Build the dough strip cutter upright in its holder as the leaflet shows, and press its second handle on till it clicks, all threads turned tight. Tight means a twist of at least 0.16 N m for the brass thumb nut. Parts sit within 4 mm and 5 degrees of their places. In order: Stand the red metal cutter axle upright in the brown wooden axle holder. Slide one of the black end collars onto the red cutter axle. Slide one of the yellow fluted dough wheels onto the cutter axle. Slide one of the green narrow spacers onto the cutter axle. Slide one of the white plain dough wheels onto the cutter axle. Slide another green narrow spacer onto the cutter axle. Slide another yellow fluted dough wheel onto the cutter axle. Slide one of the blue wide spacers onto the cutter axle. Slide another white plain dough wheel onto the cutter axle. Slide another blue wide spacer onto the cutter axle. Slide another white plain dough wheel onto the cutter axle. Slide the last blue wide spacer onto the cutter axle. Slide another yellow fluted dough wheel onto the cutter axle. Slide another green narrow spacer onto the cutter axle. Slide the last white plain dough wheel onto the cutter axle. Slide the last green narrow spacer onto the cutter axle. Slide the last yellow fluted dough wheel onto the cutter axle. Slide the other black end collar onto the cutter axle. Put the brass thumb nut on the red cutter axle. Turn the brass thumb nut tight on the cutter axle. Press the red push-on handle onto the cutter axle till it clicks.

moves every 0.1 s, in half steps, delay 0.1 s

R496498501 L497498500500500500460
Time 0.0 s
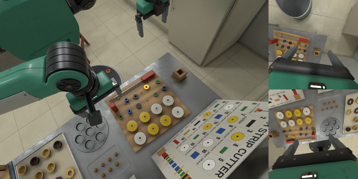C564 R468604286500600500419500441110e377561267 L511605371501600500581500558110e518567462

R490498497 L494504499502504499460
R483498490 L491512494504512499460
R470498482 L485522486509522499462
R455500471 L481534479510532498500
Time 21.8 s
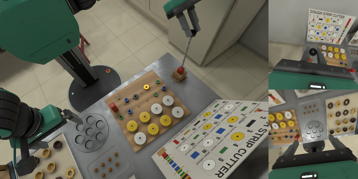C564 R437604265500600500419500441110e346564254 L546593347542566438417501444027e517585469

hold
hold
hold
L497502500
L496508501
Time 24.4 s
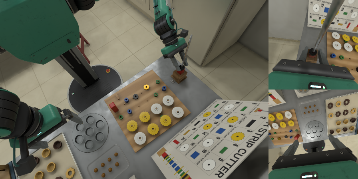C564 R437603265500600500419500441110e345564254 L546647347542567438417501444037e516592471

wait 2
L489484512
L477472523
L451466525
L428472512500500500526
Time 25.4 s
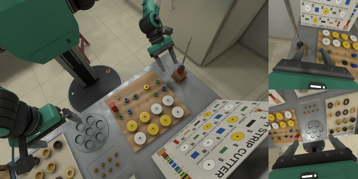C564 R437603265500600500419500441110e345564254 L529642343542566438417501444063e518592467

L452520390
L450520391
L450522391
L452520390
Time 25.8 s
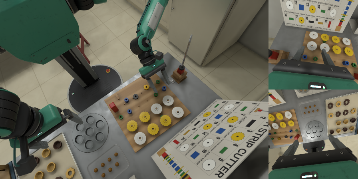C564 R437603265500600500419500441110e346564254 L519647318542566438417501444063e527598438

L453520389
L455520395
L458522402
L468522420
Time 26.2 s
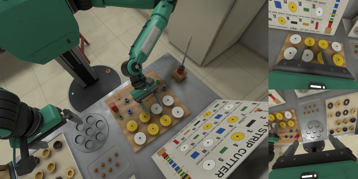C564 R437604265500600500419500441110e345564254 L509652293542566438417501444063e526604409

L483520451
L495518479e493506476
L501512494
L502504499
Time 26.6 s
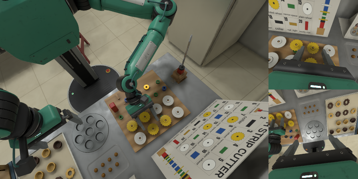C564 R437604264500600500419500441110e345563254 L505658281542566438417501444063e523607396

L500502500
hold
L498500501
hold
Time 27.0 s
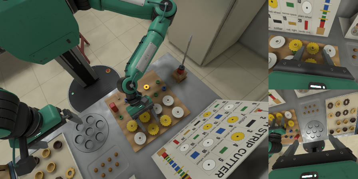C564 R437603264500600500419500441110e345563254 L505659280542566438417501444063e523608396

hold
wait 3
L500496503
L501496504
hold
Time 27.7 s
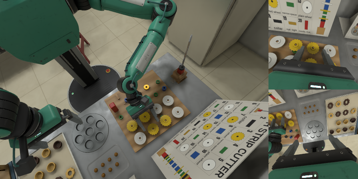C564 R437603265500600500419500441110e345563254 L505659281542566438417501444063e523608396

L498498501
hold
L499500498
L506510491
L512520482
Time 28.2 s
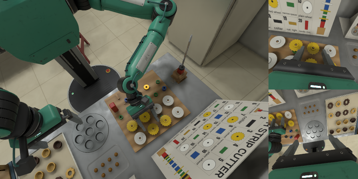C564 R437603265500600500419500441110e345563254 L506659280542566438417501444063e523608396

L512520482
L507516485
L504508492
L500502497
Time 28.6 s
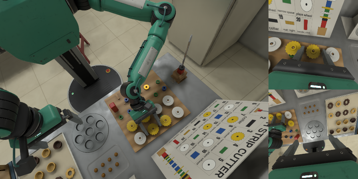C564 R437604264500600500419500441110e345563254 L508664276542566438417501444063e522610394

L500498500
hold
L501496502500500500460
L498498501500500500460
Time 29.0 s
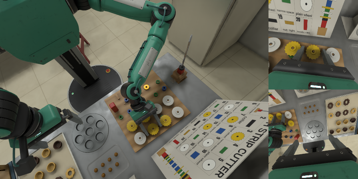C564 R437603265500600500419500441110e345563254 L509664276542566438417501444063e522610393

L498498501499500498460
L498498501499500498490
L498498501500500500490
L498498501500500500490
hold
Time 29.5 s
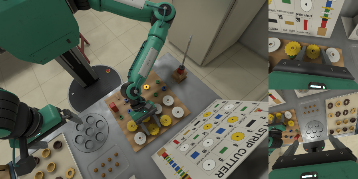C564 R437603265500600500419500441110e345563254 L509664276543566438417501444052e522610393

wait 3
L498478501
L501452504
L508426519
L519412538
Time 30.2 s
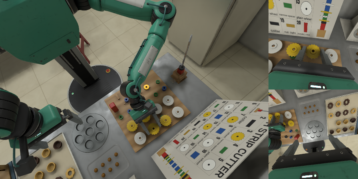C564 R437604264500600500419500441110e345563254 L509659276543566438417501444052e523608394

L530408560
L540410577
L543412582
L544412584
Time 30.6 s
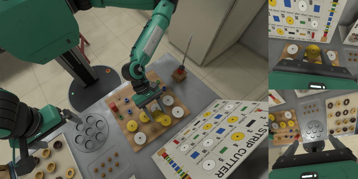C564 R437603265500600500419500441110e345563254 L515640289543566438417501444052e527598408

L544412584
L544412584
L541414583
L541414583
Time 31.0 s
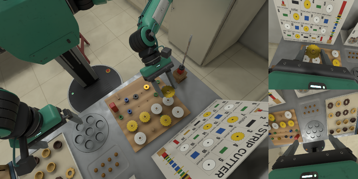C564 R437603265500600500419500441110e345564254 L525621307542566438417501444052e528589430

L543412582
L541412583
L544414587
L544424587
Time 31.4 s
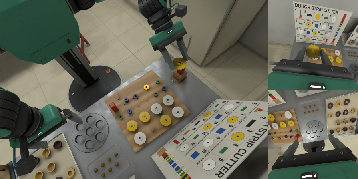C564 R437603265500600500419500441110e345564254 L534602326542566438417501444052e524585450

L544448584
L541478579
L527504552499500498500
L510520525
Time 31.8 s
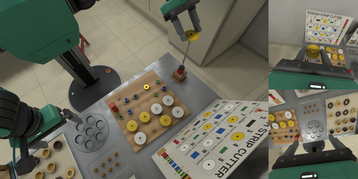C564 R437603265500600500419500441110e345564254 L544591345542566438417501444052e518585466

L503516508
L498504501
hold
hold
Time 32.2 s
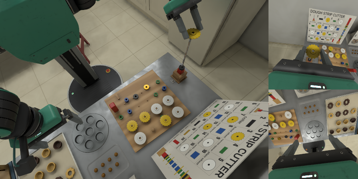C564 R437604264500600500419500441110e345564254 L546595348542566438417501445052e516586470

hold
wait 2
L494496499
hold
hold
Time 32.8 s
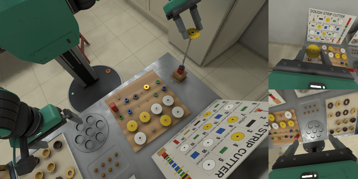C564 R437603265500600500419500441110e345564254 L546594348542566438417501445052e516586470

hold
L497500500
L497506500
L497510502
L497508502
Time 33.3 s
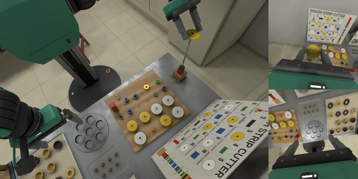C564 R437603265500600500419500441110e345564254 L546596348542566438417501445052e516587470

L497502502501500502500
hold
L497498500
hold
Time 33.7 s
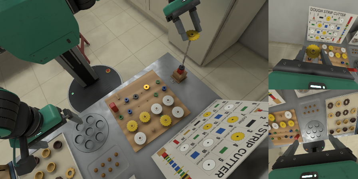C564 R437603265500600500419500441110e345564254 L546597348542566438417501445052e516587471

L497502500
L496518501
L497544502
L498576501
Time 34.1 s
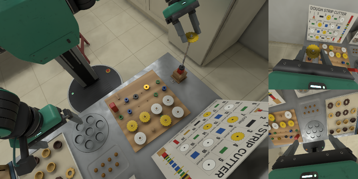C564 R437603265500600500419500441110e345564254 L545600348542566438417501445052e516587471

L498602501
L498620501
L497624502
L496616501
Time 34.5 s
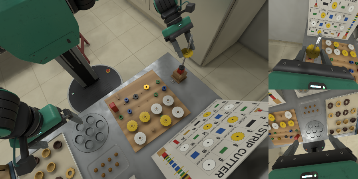C564 R437603265500600500419500441110e345564254 L546624348542566438417501445052e514589474

L496602501
L497572502
L497542502
L498518501
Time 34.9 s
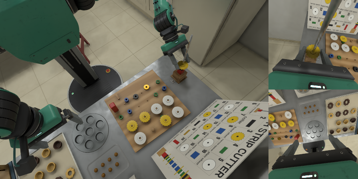C564 R437604265500600500419500441110e345564254 L546644348542566438417501445052e515591473

L497506500502498499511
hold
hold
hold
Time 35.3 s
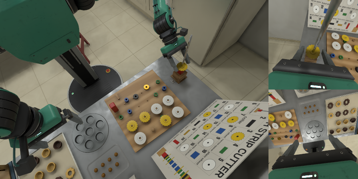C564 R437603265500600500419500441110e345564254 L546646348543566439417501444063e515592472

hold
hold
L489482515
L475468527
L444466532
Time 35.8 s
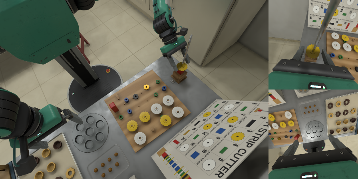C564 R437604264500600500419500441110e345564254 L545645349543566439417501444063e514591474

L416476523500502500468
L404504485
L405534445
L417550417
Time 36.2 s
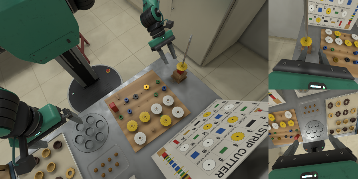C564 R437603265500600500419500441110e345564254 L529641352542566438417501444031e512590477

L428554409
L439552416e542544375
L448546429
L468534454
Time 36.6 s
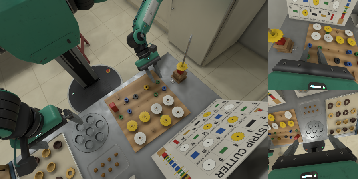C564 R437604264500600500419500441110e346564254 L514653333542566438417501444031e524600451

L487526478
L497516492
L498508497
L499502498
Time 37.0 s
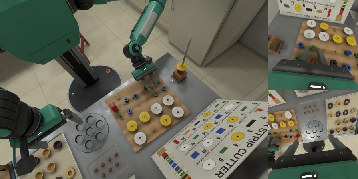C564 R437603265500600500419500441110e346564254 L510659326542566438417501444031e525604442

hold
hold
hold
hold
L506512488
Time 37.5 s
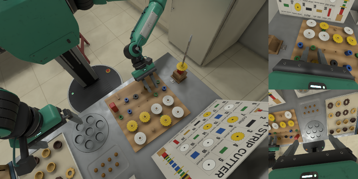C564 R437603265500600500419500441110e345564254 L510660326542566438417501445031e525605441

L513524476
L513526476
L509520481
L505510489
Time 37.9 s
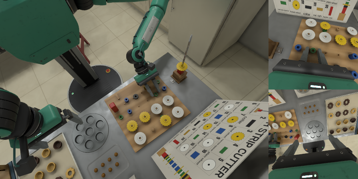C564 R437604264500600500419500441110e346564254 L513665321542566438417501445031e526607438

hold
L500498500
L500498500500498500469
hold
